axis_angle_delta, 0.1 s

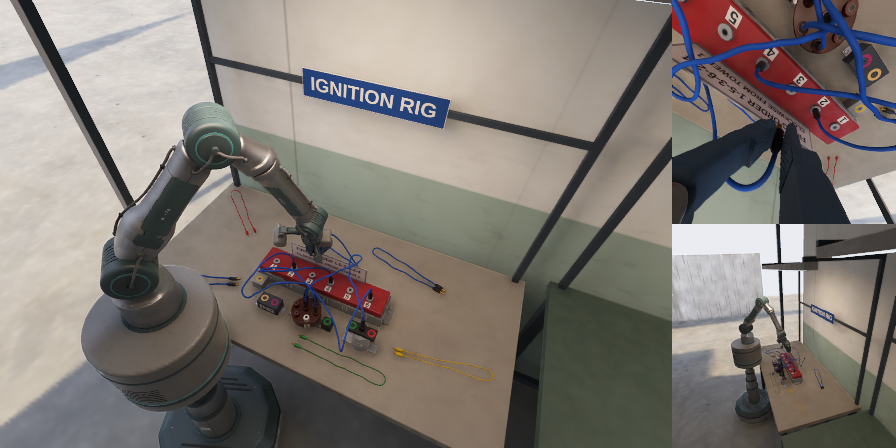R 315 -412 220, 35 6 -93, -7 100 3, 12. Base. Camera -488 -532 1179, 70 4 -71, 7 -100 2

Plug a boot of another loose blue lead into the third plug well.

position: -0.9 0.6 -4.4; rotation: -0.54 0.82 0.17 0.2; gripper: 0.0
base: 0.0 0.0 0.0
